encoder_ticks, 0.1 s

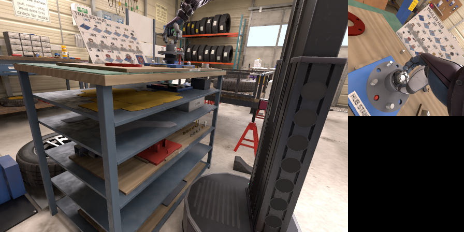R joints 85 55 -121 125 24 -59 92, 440 -167 1003, 0 0 -100, 100 8 0, 40, tips 12 13 104, 20 65 105, 5 65 105, -8 34 55, -18 33 50. Torso joints 828. Base. Camera 131 707 891, 28 -91 -30, -95 -31 5
3015,2677,673,3470,2320,1380,3097,40,12,13,104,20,65,105,5,65,105,-8,34,55,-18,33,50,828,0,0,2048

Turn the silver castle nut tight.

3107,2716,581,3401,2450,1702,2705,40,12,13,104,19,65,105,5,65,105,-8,34,55,-18,33,51,826,0,0,2048
